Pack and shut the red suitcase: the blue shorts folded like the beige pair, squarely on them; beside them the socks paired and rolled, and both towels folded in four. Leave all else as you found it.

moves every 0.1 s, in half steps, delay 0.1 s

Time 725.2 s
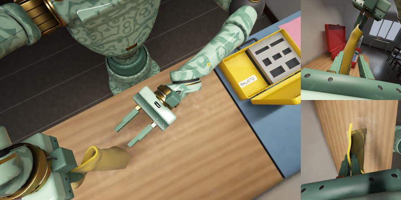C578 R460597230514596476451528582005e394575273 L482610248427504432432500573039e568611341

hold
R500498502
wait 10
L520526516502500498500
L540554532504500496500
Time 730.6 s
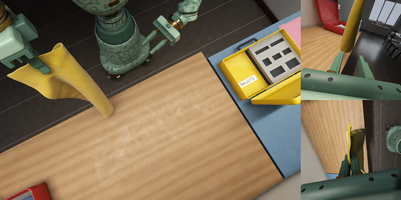C578 R437597289514596476451528583005e371575333 L494661336426521436435500576039e561648438

hold
R488502496 L518508514500498500500
R476506492 L536516528502494498500
R470506492 L542520534502494498500
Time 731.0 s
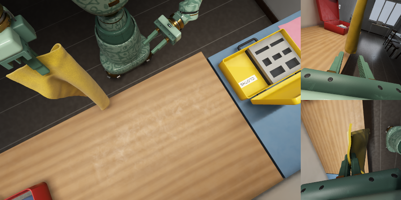C578 R435597288514596476451528583005e370575333 L497663338427521436434500575039e561648440

R470504492 L540518534500494498500
R470506490 L542522534500494500500
R470506490 L542520532502494500500
R470506490 L542520532502496498500
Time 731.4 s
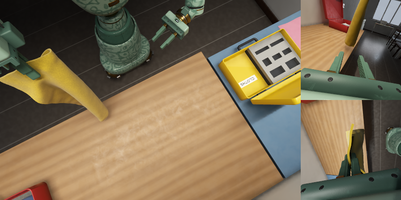C578 R429599286514596476451528583005e365578333 L506667345430522432430500572039e563649451

R470506490 L542520534500496498500
R470506490 L542520532500494500500
R470504490 L542520532502494500500
R470504490 L542520532502494498500
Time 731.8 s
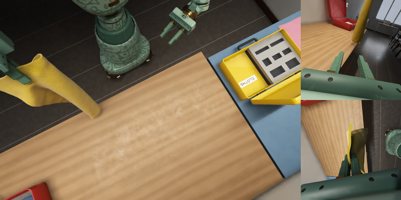C578 R422601283514596476451528583005e361580333 L515671352433523430428500569039e564649460

R470506490 L542520534502494498500
R472506490 L540520534502494498500
R470506490502500502500 L542520532502494498500
R470506490 L542520532500494500500e492504538
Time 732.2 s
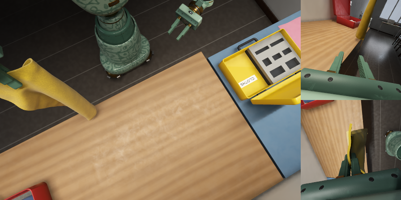C578 R416602281514596476451528583005e358583334 L524676359436525427425500566039e564648469

R472506492500500500500 L540520530500494500500e490508536
R484502496 L524512520e494506522
Le498502506
R500498500
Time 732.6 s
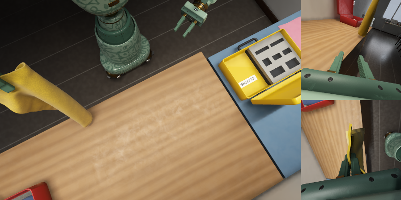C578 R411603279514596476451528583005e355585334 L530679365439526425423500563039e562649476

hold
hold
hold
hold
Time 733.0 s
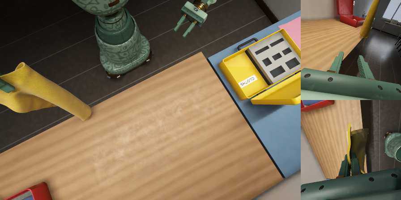C578 R411603279514596476451528583005e356585334 L530679364439526425423500563039e562649476

hold
hold
hold
hold
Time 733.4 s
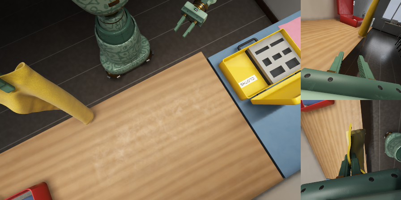C578 R411603279514596476451528583005e356585334 L530679364439526425423500563039e562649476

hold
hold
hold
hold
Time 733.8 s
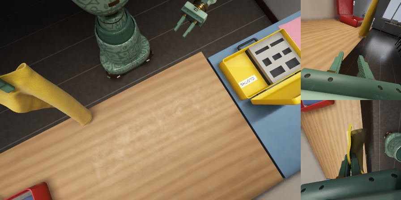C578 R411603279514596476451528583005e356585334 L530679364439526425423500563039e562649476

hold
hold
hold
hold
